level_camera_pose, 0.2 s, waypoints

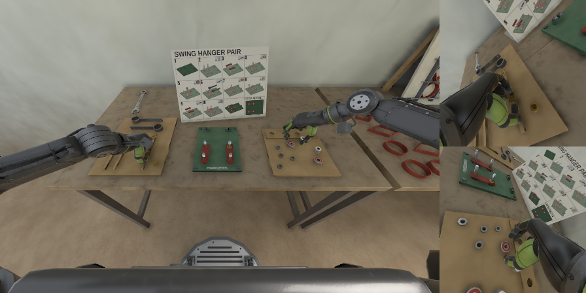R 295 421 393, 1 100 1, -81 0 58, 40, tips 15 19 125, 24 74 126, 6 74 125, -10 41 66, -21 39 59. L -279 459 342, 0 100 0, 0 0 -100, 16, tips 17 -25 106, 17 -69 107, 6 -43 75, -10 -40 66, -21 -39 59. Base. Head 0 50. Camera 462, 0 77 64, 100 0 0
R574605348501600501419500558040t500500500i500500500m500500500r500500500l500500500 L430615335500600500500500400016t500500500i500500500m500500500r500500500l500500500 B500500500 E500500

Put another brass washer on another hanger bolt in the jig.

Rr500500499l500500499 L430615335500600500500500400009t500495500i500505501
